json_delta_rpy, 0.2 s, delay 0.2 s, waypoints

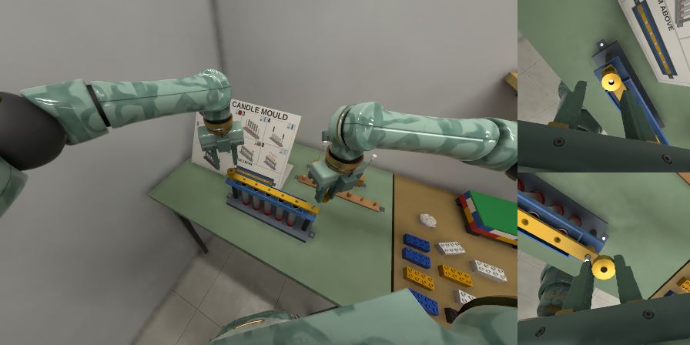R 360 -242 1000, -1 -2 -100, 11 -99 2, 26. L 529 2 1011, -1 1 -100, 8 -100 -1, 42. Base. Camera 142 -17 1379, 66 -14 -74, -21 -98 0

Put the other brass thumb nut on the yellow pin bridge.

{"right": {"position": {"x": 5.3, "y": 21.5, "z": 3.4}, "rotation": {"roll": -0.1, "pitch": -0.4, "yaw": -0.3}, "grip": 0.15}, "left": {"position": {"x": 3.2, "y": -3.7, "z": -1.6}, "rotation": {"roll": 0.0, "pitch": -0.4, "yaw": 0.3}}}
